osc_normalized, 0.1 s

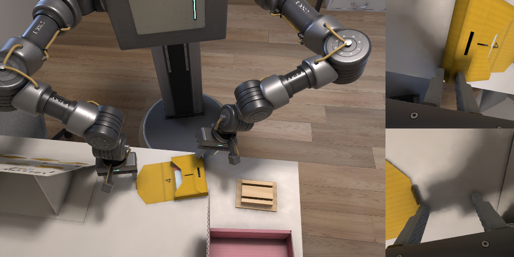R 515 -204 18, 0 -11 -99, 3 -99 11, 69. L 479 53 37, 3 -46 -89, 4 -89 46, 19. Base. Camera 902 29 905, -52 0 -86, 10 99 -5

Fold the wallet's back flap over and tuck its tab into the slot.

[-0.001, 0.002, 0.026, 0.000, 0.000, 0.000, -0.27, 0.000, 0.000, 0.000, 0.000, 0.000, 0.000, 0.66, 0.000, 0.000, 0.000]
